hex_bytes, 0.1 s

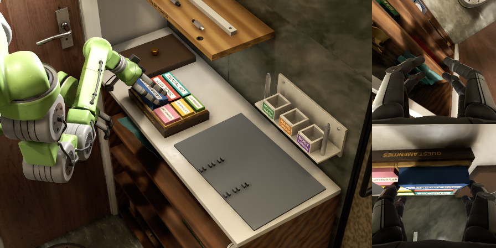R -137 1264 1563, 54 78 32, -52 1 86, 126, tips 18 -76 146, 18 75 146, -18 70 147, -18 -71 147. L -306 1411 1498, 32 93 19, -93 27 24, 37, tips 18 26 147, 18 -26 147, -18 -26 147, -18 26 147. Base. Camera 2152, -1 68 74, 100 1 0

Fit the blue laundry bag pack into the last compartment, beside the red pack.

81C7FC8038008008000E2800800800800800800800800800800800800800800800800800800B47800800800800800800800800800800800800800800800
